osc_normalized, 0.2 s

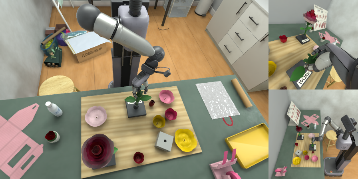R 479 -37 1138, 37 11 -92, 30 -95 1, 25, tips 13 13 104, 12 66 106, 5 36 62, -8 34 55. Base. Camera 761 -179 1713, -47 18 -86, 18 98 10

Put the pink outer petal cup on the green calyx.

[-0.082, -0.020, 0.113, 0.000, 0.000, 0.000, 0.37, 0.000, 0.000, 0.000, 0.000, 0.000, 0.000, 0.000, 0.000, 0.000, 0.000, 0.000, 0.000, 0.000, 0.000, 0.000]
